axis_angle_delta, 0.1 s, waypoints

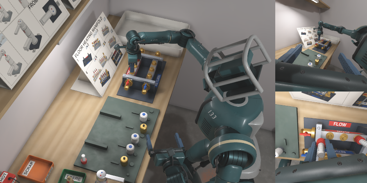R 473 -403 946, 0 1 -100, 10 -99 -1, 26. L 322 160 1113, 23 -97 -7, -97 -22 -12, 110. Base. Camera 431 953 2241, 0 -68 -74, -100 -5 4

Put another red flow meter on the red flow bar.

right position: -0.7 -6.0 -1.0; rotation: -0.02 0.00 1.00 17.9; gripper: 0.0
left position: 0.0 0.0 0.0
base: 0.0 0.0 0.0
